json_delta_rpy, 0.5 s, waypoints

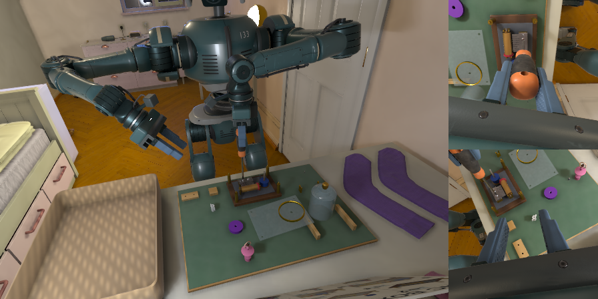R 411 -214 230, 22 69 -69, 95 -31 0, 41. L 375 -29 205, -1 0 -100, -97 25 1, 30. Base. Camera 993 -201 590, -82 15 -55, 23 97 -7

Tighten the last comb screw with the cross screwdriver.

{"right": {"position": {"x": -0.1, "y": 0.2, "z": 0.4}, "rotation": {"roll": -0.1, "pitch": -0.2, "yaw": 0.2}}, "left": {"position": {"x": -2.4, "y": -1.0, "z": 0.3}, "rotation": {"roll": -0.2, "pitch": -0.6, "yaw": 61.6}, "grip": 0.00}, "base": {"forward": -0.3, "left": 0.2, "turn_left": 0.0}}
